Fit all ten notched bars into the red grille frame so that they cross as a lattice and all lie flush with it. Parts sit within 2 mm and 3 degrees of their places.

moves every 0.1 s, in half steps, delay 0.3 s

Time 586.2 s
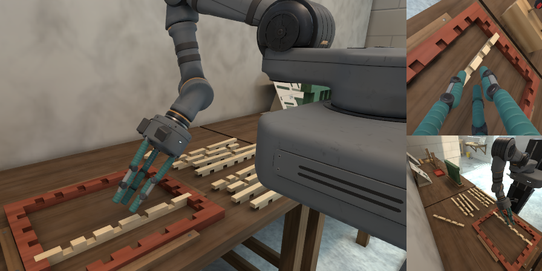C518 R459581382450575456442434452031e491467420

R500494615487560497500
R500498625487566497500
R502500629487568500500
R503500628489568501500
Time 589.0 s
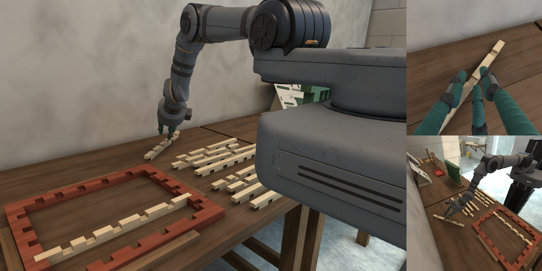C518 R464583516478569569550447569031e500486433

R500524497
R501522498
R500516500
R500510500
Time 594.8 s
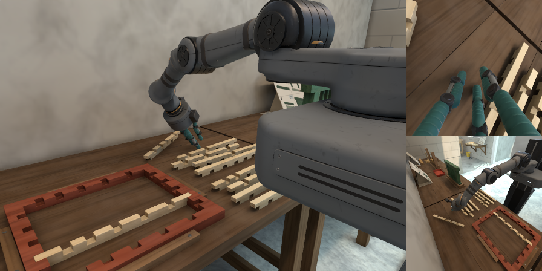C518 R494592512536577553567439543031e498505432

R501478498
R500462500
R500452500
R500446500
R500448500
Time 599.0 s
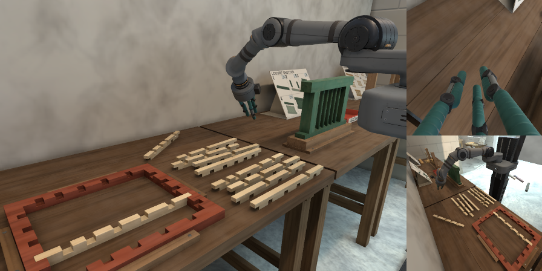C518 R559575570535577553566439545031e563487491

R456498465499442492500
R451500459499436492500
R450502457499434492500e511456496
R447502458501432490500e519464506
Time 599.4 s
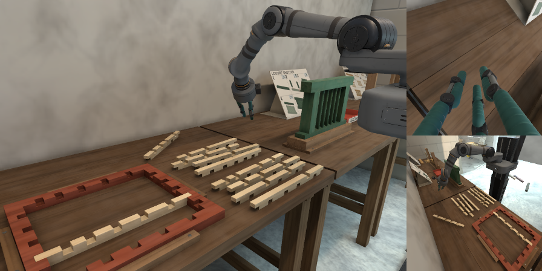C518 R554575567524576560550437560031e562478488

R447502458502430491500
R444500455502426491500
R439500451505422491500
R438500450506422492500
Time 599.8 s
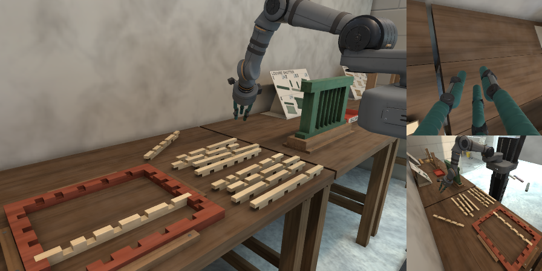C518 R543575557499575566512435575031e563468486

R439500451506422492500
R438500453508420494500
R439500451508420496500
R440498450510420498500
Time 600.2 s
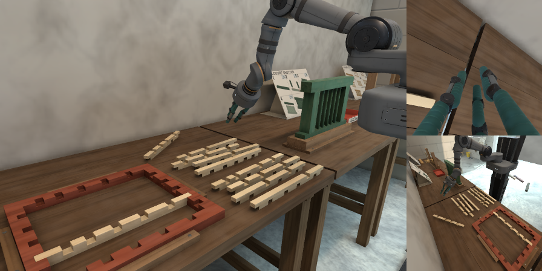C518 R531576546469574560467433567031e568465487

R440498450511420499500
R440498450510420501500
R442498448510420501500
R443500449510420503500
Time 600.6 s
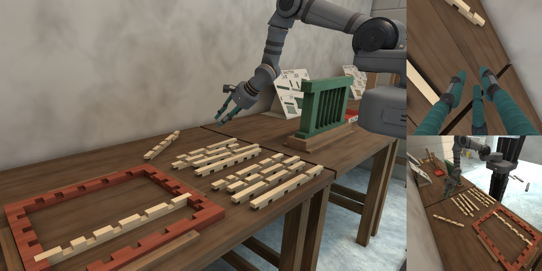C518 R519576535444573539434432533031e574466491

R443500449512422505500
R448506450510424506500
R453510453510430506500
R464516462509442505500
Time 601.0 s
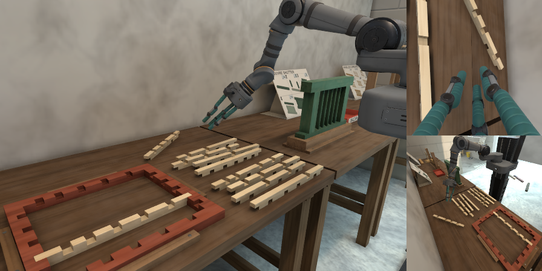C518 R506576524431572508428432487031e577472495

R469518469506454505500
R478520479505466504500
R485522487503478503500
R492520494502490501500
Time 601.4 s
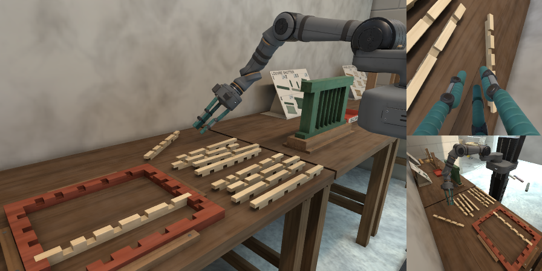C518 R496578514432570478447432449031e573485497

R497518497
hold
R500504500
hold
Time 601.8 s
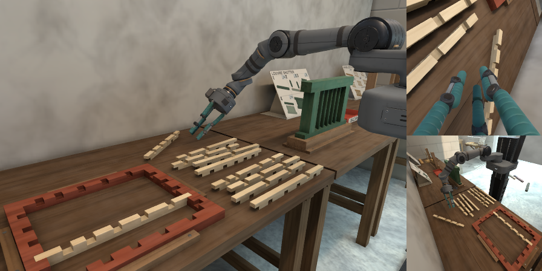C518 R493582511436570467458433439031e571498496

hold
R499498502
R499494502
R500490500
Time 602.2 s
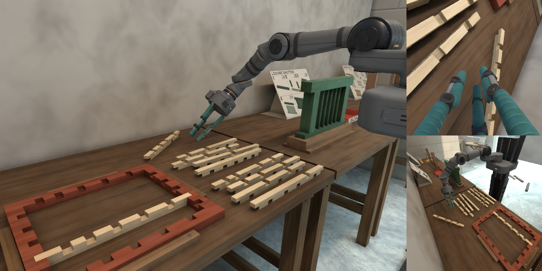C518 R493584511436570468458433439031e571499496

R500482500
R500474500
R500472500
R500474500
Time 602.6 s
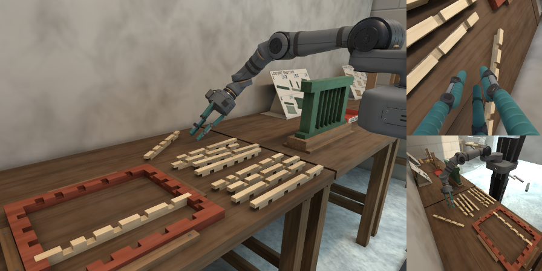C518 R493583511436570468458433439031e571498496

R500480500
R500488500
R500494500
hold
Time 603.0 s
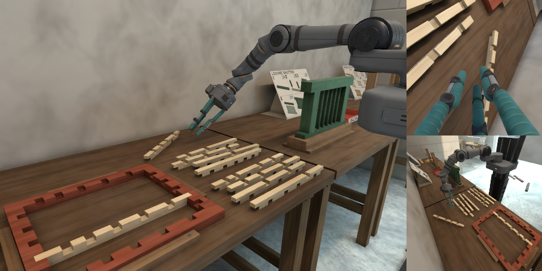C518 R493577511436570468458433439031e571492496

hold
hold
B501504500
B501514500
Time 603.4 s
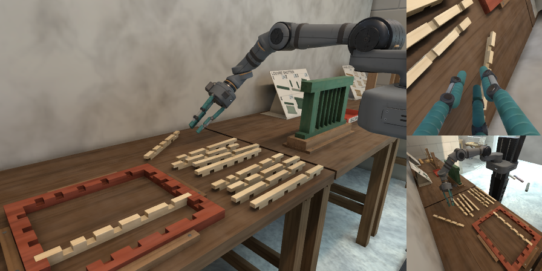C518 R493575511436570468458433439031e571491496

R498502499 B500529500
B500543501
B500553501
B500558501
B501559500
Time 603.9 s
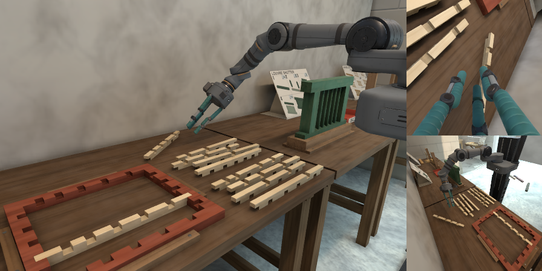C518 R489575508435569468458432439031e566491493

B501554500
B500545501
B500533501
R505498504 B501519500
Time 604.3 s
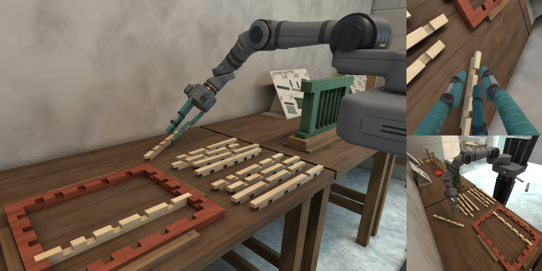C518 R470575491436570468458433439031e548491476

hold
hold
hold
hold
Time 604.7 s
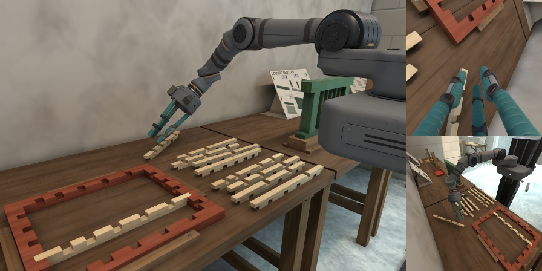C518 R458575480436570468458433438031e536491466

hold
hold
hold
hold
